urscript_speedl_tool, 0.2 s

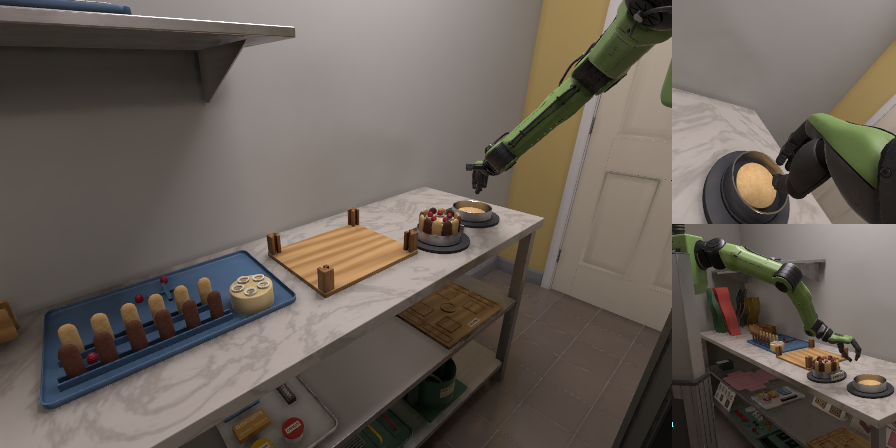R 479 363 1140, 7 93 36, 15 -36 92, 13, tips 15 33 124, 21 60 125, 4 61 125, -13 61 122. Base. Camera 1323, -1 39 92, 100 3 0

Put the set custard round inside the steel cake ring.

speedl(in_tool([0.000, 0.000, 0.000, 0.00, 0.00, 0.00]), a=5)
rq_move(221)
set_thumb([0.000, 0.000, 0.000])
set_index([0.000, 0.000, 0.000])
set_middle([0.000, 0.000, 0.000])
set_ring([0.000, 0.000, 0.000])
set_base([0.000, 0.000, 0.00])
